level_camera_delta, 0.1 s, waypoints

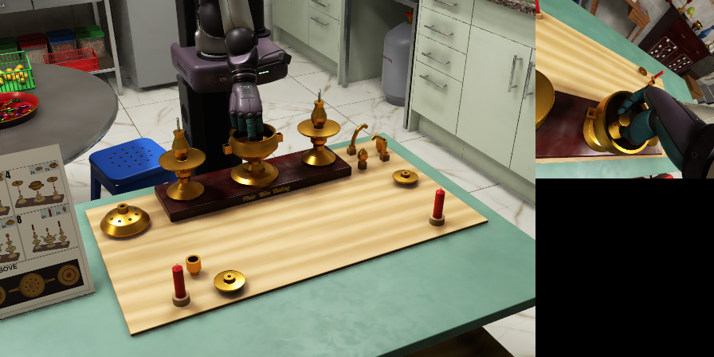R -50 672 1345, 0 100 0, 9 0 -100, 17, tips 7 29 123, 24 60 124, 7 64 126, -10 41 57, -21 41 52. Base. Camera 809, -1 50 86, 100 3 0

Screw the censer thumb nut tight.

R499499500500512500486t516534486i497488495m498481492r500500501l500500500 B500500500
